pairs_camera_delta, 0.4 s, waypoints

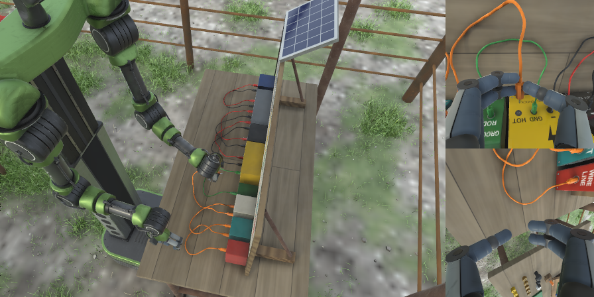R -201 391 1274, 38 63 68, 87 -1 -49, 24, tips 0 -21 130, 12 20 131, -12 20 131. L -34 118 1493, 1 47 88, 27 -85 45, 6, tips 0 13 127, 12 -9 130, -12 -11 131. Base. Camera 2248, 0 -56 -83

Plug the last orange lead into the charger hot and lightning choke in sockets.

R: position x=+2 y=-3 z=+2 rotation rx=-0.2 ry=-0.1 rz=+0.0 thumb thumb_x=+0 thumb_y=+0 thumb_z=+0 index index_x=+0 index_y=+0 index_z=+0 middle middle_x=+0 middle_y=+1 middle_z=+0 | L: position x=+2 y=-2 z=+3 rotation rx=-0.2 ry=-0.1 rz=+0.0 grip=-6 thumb thumb_x=+0 thumb_y=-8 thumb_z=-4 index index_x=+0 index_y=+7 index_z=-4 middle middle_x=+0 middle_y=+8 middle_z=-4 | base forward=+0 left=+0 turn_left=+0.0
